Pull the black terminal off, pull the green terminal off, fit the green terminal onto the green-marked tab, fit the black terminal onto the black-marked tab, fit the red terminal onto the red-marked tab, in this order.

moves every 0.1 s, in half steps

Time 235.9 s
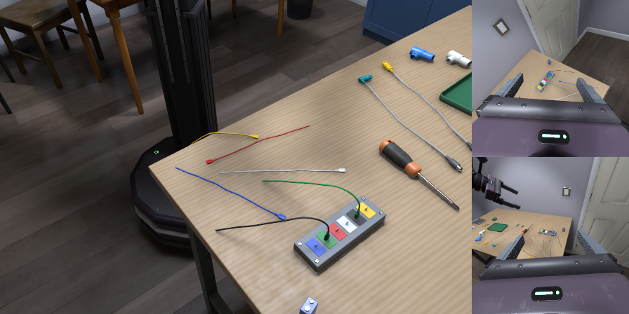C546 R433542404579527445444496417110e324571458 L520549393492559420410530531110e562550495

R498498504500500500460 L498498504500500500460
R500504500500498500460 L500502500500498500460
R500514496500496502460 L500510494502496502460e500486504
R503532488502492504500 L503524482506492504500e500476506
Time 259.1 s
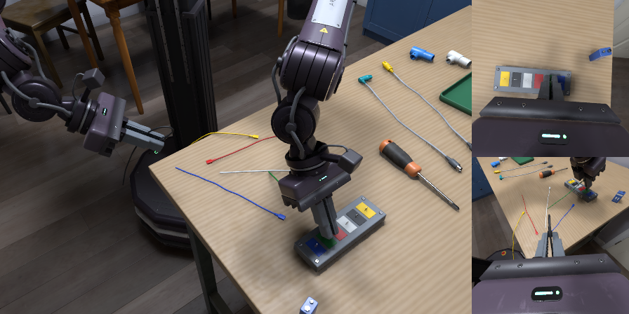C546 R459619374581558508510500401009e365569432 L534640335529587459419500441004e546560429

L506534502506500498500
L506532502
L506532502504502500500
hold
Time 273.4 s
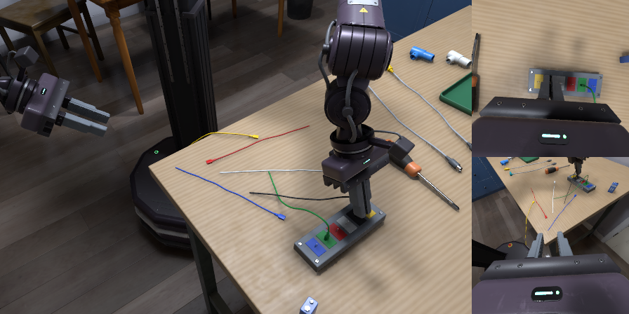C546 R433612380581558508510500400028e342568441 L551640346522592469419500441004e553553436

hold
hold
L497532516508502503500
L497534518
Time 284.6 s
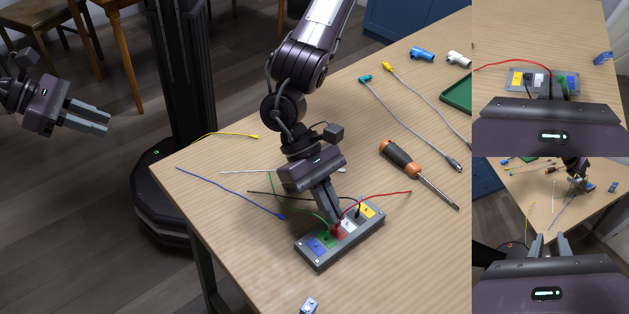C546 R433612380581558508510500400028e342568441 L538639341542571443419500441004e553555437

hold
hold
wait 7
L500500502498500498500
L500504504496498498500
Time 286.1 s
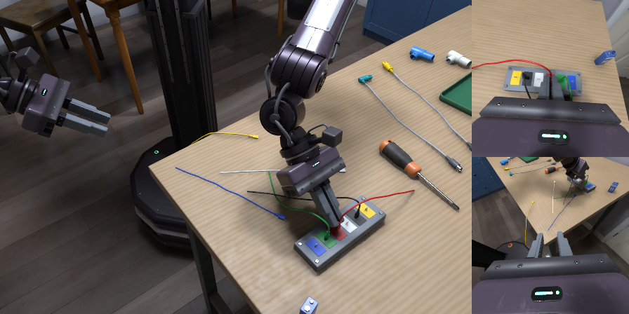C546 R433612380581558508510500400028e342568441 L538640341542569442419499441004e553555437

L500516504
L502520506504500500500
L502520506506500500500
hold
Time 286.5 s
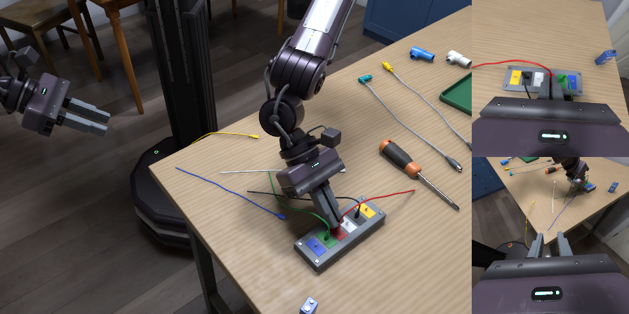C546 R433612380581558508510500400028e342568441 L538641341543569442419500441004e552556436

hold
hold
L502522506
L502524506
L502530506508502503500
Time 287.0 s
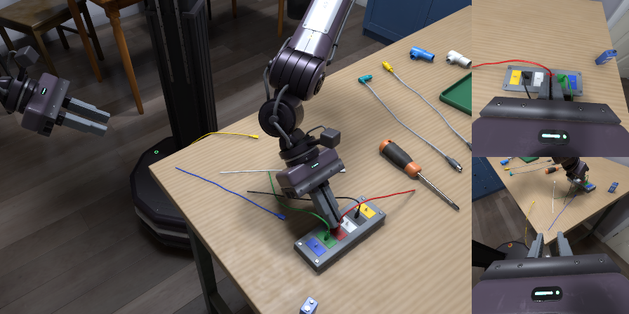C546 R433612380581558508510500400028e342568441 L538641341543569441420500441004e552556436

L504534506
L504536506
L504536506510502501500
hold
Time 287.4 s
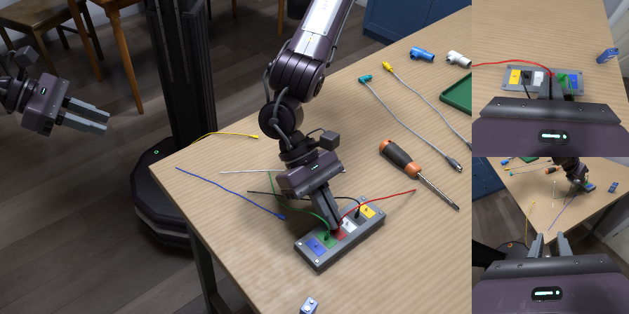C546 R433612380581558508510500400028e342568441 L538642341543569442419501441004e552556436

hold
hold
L504528506508502505500
L502520504506502504500
L502510504504500502500
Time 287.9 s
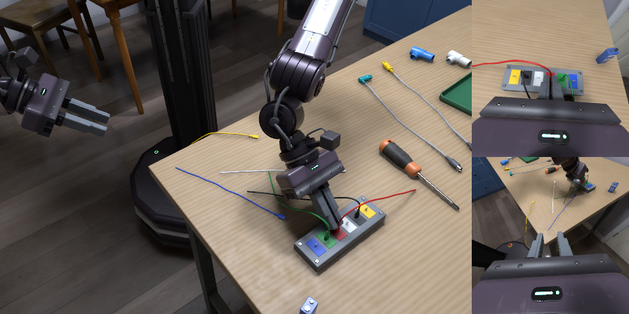C546 R433612380581558508510500400028e342568441 L538642341543569442419500441004e552556436

L500500504502500502500
L498494504500500502500
L498488502498500500500
hold
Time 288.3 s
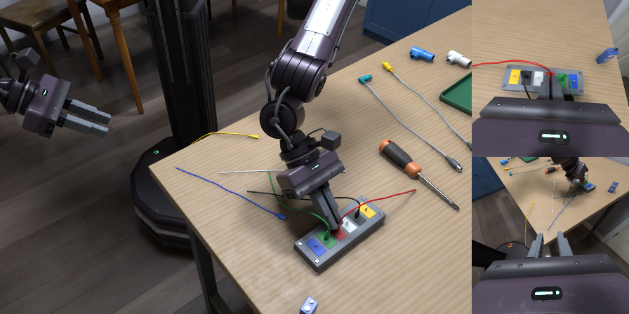C546 R433613380581558508510501400028e342568441 L538642341542569442419500441004e552556437

hold
L498494504500500500500
hold
hold
hold
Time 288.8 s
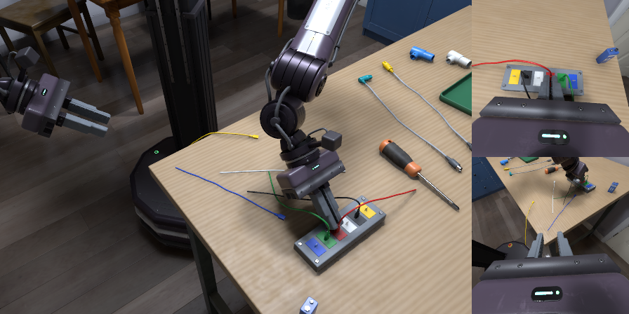C546 R433612380581558508510500400028e342568441 L538642341542570442419500441004e552556437

L498494504498500498512
hold
hold
hold
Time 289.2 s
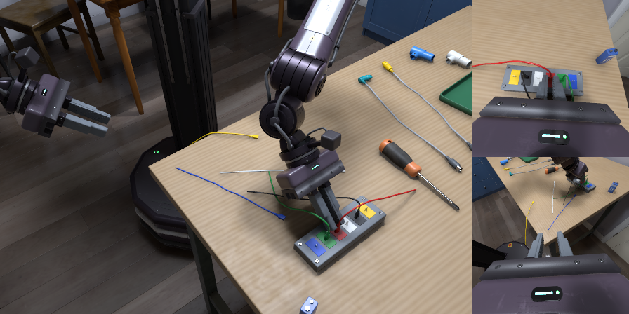C546 R433612380581558508510500400028e342568441 L538642341543569442419500441016e552556437

L498498506500500500500
hold
hold
L496492506
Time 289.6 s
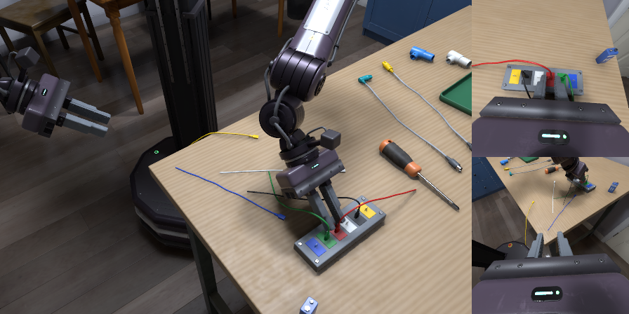C546 R433613380581558508510501400028e342568441 L538642341542569442419500441016e552556437

L491478513498500500500
L482464525
L475456534500500500500
L473446542502500500500
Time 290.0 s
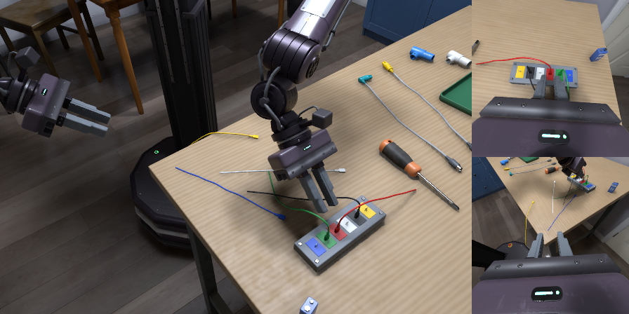C546 R433612380581558508510500400028e342568441 L534634347542569441419499441016e554554439

L470438548502500500515
L467438560
L466446574
L470456574
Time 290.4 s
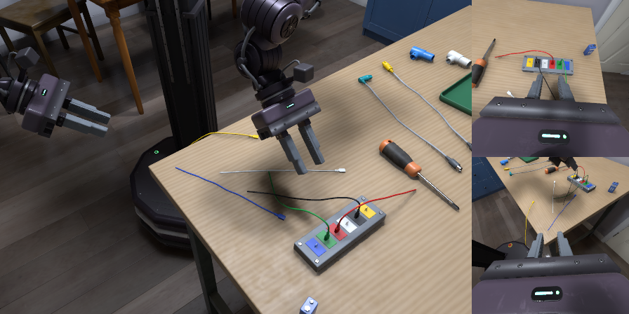C546 R433612380581558508510500400028e342568441 L527622361542569441419499442031e557550444

L475464562
L481474545
L488486527
L493494514
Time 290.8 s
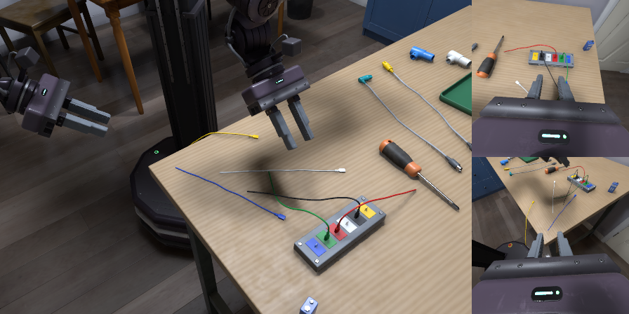C546 R433613380581558508510500400028e342568441 L524617369542570442419500441031e558549445

hold
L498498504
hold
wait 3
L496498504
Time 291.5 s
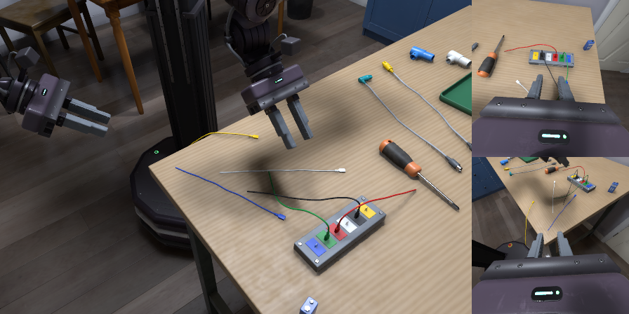C546 R433612380581558508510500400028e342568441 L524617369542570442419500441031e557550444

hold
hold
hold
hold
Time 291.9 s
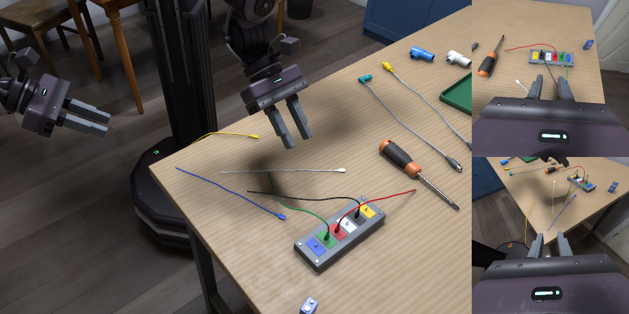C546 R433612380581558508510500400028e342568441 L523617369542570442419500441031e557550444

hold
hold
hold
hold
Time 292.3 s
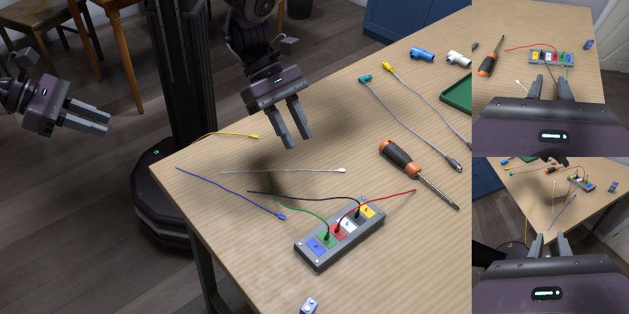C546 R433613380581558508510500400028e342568441 L523617369542570442419500441031e557550444

done
